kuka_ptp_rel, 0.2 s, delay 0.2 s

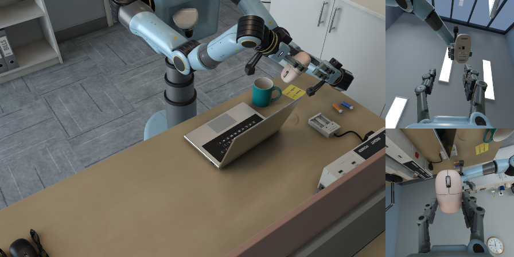R joints 80 -9 61 46 -107 -41, 660 16 360, 14 75 -64, -97 24 6, 54. L joints 55 6 43 133 -96 -76, 628 123 300, -7 -78 63, 98 -16 -8, 62. Torso joints 320. Camera 1274 -764 1022, -60 39 -70, 56 82 -2

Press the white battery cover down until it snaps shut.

R: PTP_REL {A1 0.70, A2 3.45, A3 -1.13, A4 -2.92, A5 -0.55, A6 -2.51}
R: GRIP(51.5)
L: PTP_REL {A1 -3.33, A2 0.86, A3 5.73, A4 1.07, A5 1.74, A6 1.73}
